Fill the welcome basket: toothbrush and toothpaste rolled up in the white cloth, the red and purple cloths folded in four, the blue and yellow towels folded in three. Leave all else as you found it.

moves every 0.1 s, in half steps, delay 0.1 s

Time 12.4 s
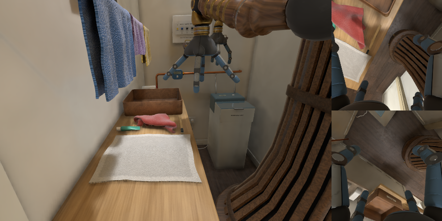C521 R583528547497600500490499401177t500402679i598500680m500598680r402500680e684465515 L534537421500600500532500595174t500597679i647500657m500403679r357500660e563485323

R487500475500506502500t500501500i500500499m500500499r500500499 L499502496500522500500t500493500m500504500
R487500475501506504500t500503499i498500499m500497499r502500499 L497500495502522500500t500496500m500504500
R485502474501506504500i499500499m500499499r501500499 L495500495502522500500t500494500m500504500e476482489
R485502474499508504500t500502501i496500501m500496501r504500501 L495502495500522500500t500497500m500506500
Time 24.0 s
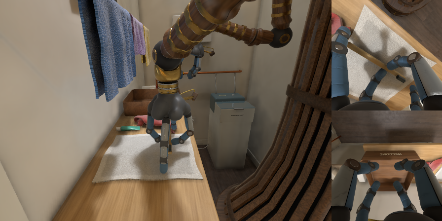C521 R526538488469595501432478430062t500459679i541500679m500541679r459500679e650494487 L501576366500600500599500485008t500514663i621500675m501486663r378500674e548456287

L491506462
L495504474
hold
hold
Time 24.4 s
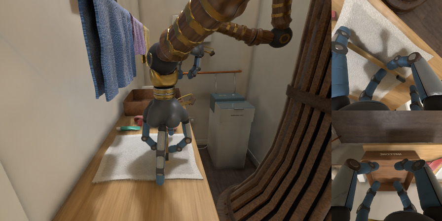C521 R526538488469595501432478430062t500459679i541500679m500541679r459500679e650494487 L499578360500600500599500486008t500514663i621500675m501486663r378500674e549455285

hold
hold
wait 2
L502498502
hold
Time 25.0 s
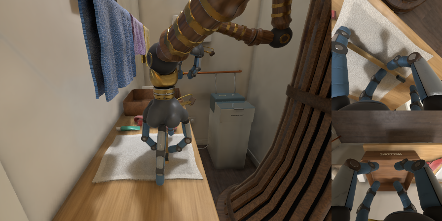C521 R526538488469595501432478430062t500459679i541500679m500541679r459500679e650494487 L499578360500600500599500486008t500514663i621500675m501486663r378500674e549456285

hold
hold
L502502500
L504506499
L504508499502502500500
